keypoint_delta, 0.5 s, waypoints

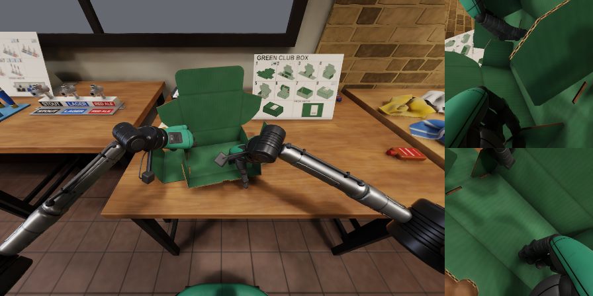R 52 415 304, 3 100 -8, -35 8 93, 96, tips 15 -10 123, 21 102 125, 4 102 126, -13 103 122, -28 100 104. L -139 384 401, -14 76 64, -98 0 -21, 0, tips 18 -38 105, 19 -52 107, 7 -45 63, -10 -42 56, -22 -42 51. Base. Head 0 32. Camera 440, 0 70 71, 100 0 0

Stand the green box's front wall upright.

R491512524508480481518508454t501504501i500501500m500500500r500500500l500501499 L499507502500500498500500498t502484489i503517488m500500501r500500501l500500500
